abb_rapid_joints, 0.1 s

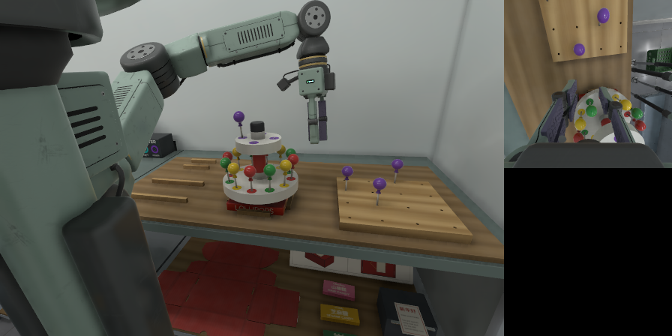R joints -11 118 81 85 53 98 -154, 608 -326 175, -15 -6 -99, -95 27 13, 38. Torso joints 607. Base. Camera 6 -255 335, 92 14 -38, 12 -99 -6
MoveAbsJ [-11.3,117.8,81.4,84.9,53.4,98.1,-154.3], vmax, fine, tool0;
g_MoveTo 37.9;
Set_torso [607.2];
Set_base [0.0,0.0,0.0];

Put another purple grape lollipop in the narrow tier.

MoveAbsJ [-3.9,115.4,86.4,80.8,56.2,95.6,-154.9], vmax, fine, tool0;
Set_base [0.0,-0.1,0.0];
